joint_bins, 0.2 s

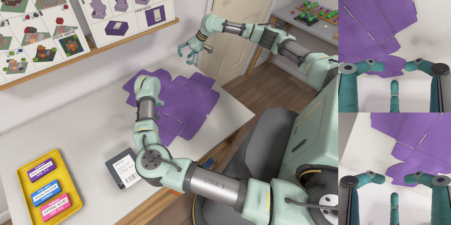R joints 75 48 -72 65 107 -78 -47, 671 -374 935, 38 21 -90, 7 96 26, 44, tips 0 -30 132, 26 15 132, -26 15 132. L joints 78 15 -80 72 94 -80 -11, 656 6 928, 31 -29 -91, 4 96 -29, 44, tips 0 30 133, 26 -15 133, -26 -15 133. Torso joints 387. Base. Camera 278 428 1624, 31 -51 -80, -84 -54 2

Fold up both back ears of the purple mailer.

126 128 131 122 139 121 114 78 128 128 128 128 128 128 128 128 128 128 128 128 128 128 128 128 79 128 128 128 128 128 128 128 128 128 128 128 128 128
